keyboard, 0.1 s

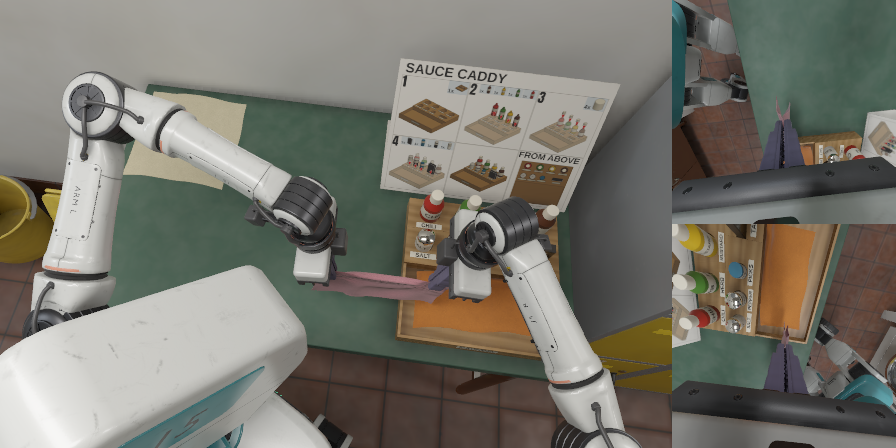R 187 833 249, -14 99 0, -11 -1 -99, 2. L -2 835 269, 13 99 -2, 11 1 99, 3. Base. Camera 1838, 1 92 40, 100 -1 0

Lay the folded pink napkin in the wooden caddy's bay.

R> d14 s5 z2 L> d13 s5
